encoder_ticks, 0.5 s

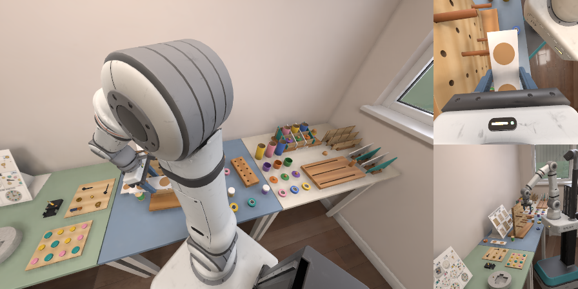R joints -7 0 130 -13 62 -33, 366 -5 301, -17 -22 -96, -74 68 -2, 57. Torso joints 553. Base. Head -51 42. Camera -23 86 790, 47 -57 -67, -78 -63 0
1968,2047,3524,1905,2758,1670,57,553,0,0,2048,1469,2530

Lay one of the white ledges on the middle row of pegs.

1976,2076,3520,1888,2723,1677,48,553,0,0,2048,1469,2530
